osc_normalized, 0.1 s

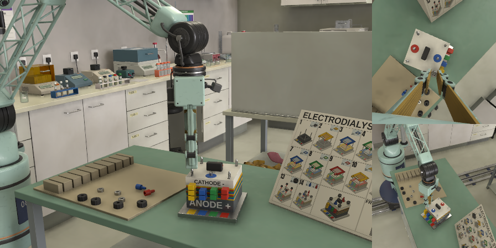R 830 -291 1008, 0 0 -100, 12 -99 0, 20. Base. Camera 1005 -1465 1397, -15 96 -23, 99 15 -3

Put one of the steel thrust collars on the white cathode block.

[0.000, -0.002, -0.036, 0.000, 0.000, 0.000, 0.82, 0.000, 0.000, 0.000]
